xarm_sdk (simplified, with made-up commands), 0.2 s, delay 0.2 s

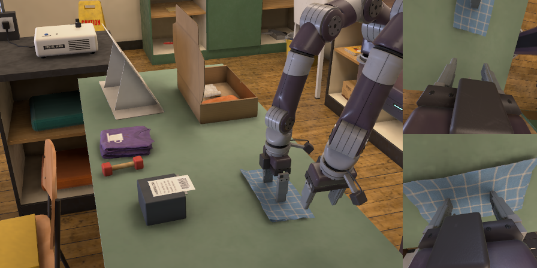R 452 -15 16, 1 -2 -100, 1 -100 2, 90. L 443 232 142, 0 -37 -93, -100 1 -1, 60. Base. Camera 926 1085 815, -20 -86 -47, -97 23 -1
right.set_servo_cartesian([452.1, -14.6, 16.3, 179.1, -0.3, 0.6])
right.set_gripper_position(814)
left.set_servo_cartesian([442.7, 231.9, 142.4, -179.6, -21.9, -90.5])
left.set_gripper_position(543)
base.move(0.0, 0.0, 0.0)

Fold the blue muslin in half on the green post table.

right.set_servo_cartesian([451.8, -13.3, 12.2, 179.1, -0.3, 0.6])
base.move(-0.2, 0.0, 0.0)
